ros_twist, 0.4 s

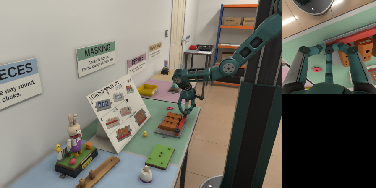R 25 -397 48, 3 -3 -100, 65 -76 4, 21, tips 0 -19 152, 17 10 153, -16 9 152. Base. Camera 1179 -212 601, -86 -36 -36, -39 92 0

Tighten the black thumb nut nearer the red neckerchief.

twist: {linear: {x: 0.000, y: 0.000, z: -0.001}, angular: {x: 0.08, y: -0.05, z: -2.11}}
gripper: {position: 0.007}
thumb: {thumb_x: 0.000, thumb_y: 0.000, thumb_z: 0.000}
index: {index_x: 0.000, index_y: 0.000, index_z: 0.000}
middle: {middle_x: 0.000, middle_y: 0.000, middle_z: 0.000}
cmd_vel: {linear: {x: 0.000, y: 0.000}, angular: {z: 0.000}}
